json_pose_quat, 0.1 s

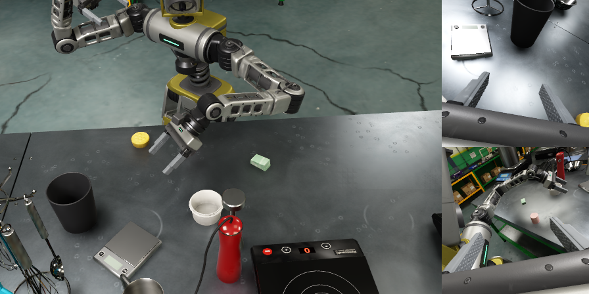R 284 -87 1352, -5 94 -34, 99 0 -14, 110. L 544 332 1133, 73 -31 -61, -38 -92 1, 84. Camera 1143 988 2031, -58 -43 -70, -60 80 0
{"right": {"position": [0.284, -0.087, 1.352], "rotation": [0.446, -0.608, -0.548, -0.363], "gripper": 0.110}, "left": {"position": [0.544, 0.332, 1.133], "rotation": [0.090, 0.880, -0.173, 0.433], "gripper": 0.084}}

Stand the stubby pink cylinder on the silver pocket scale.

{"left": {"position": [0.497, 0.317, 1.136], "rotation": [0.137, 0.851, -0.235, 0.448]}}
